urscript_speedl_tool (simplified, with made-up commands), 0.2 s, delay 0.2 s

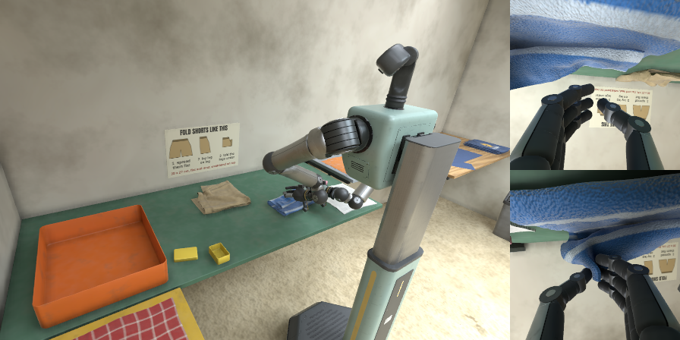R 361 745 1436, -61 24 75, -78 0 -63, 5, tips 0 -12 145, 23 10 146, 0 11 146, -23 10 147. L 228 738 1337, -58 36 73, -79 0 -62, 5, tips 0 12 145, 23 -10 147, 0 -10 146, -23 -10 147. Base. Camera 830, 3 42 91, 100 -7 0

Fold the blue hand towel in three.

right: speedl(in_tool([0.000, 0.000, 0.000, 0.00, 0.00, 0.00]), a=5)
right: rq_move(251)
right: set_thumb([0.000, 0.000, 0.000])
right: set_index([0.000, 0.000, 0.000])
right: set_middle([0.000, 0.000, 0.000])
right: set_ring([0.000, 0.000, 0.000])
left: speedl(in_tool([-0.028, 0.004, 0.039, -0.01, 0.53, 0.03]), a=5)
left: rq_move(245)
left: set_thumb([0.000, 0.000, 0.000])
left: set_index([0.000, 0.000, 0.000])
left: set_middle([0.000, 0.000, 0.000])
left: set_ring([0.000, 0.000, 0.000])
set_base([0.000, 0.000, 0.00])
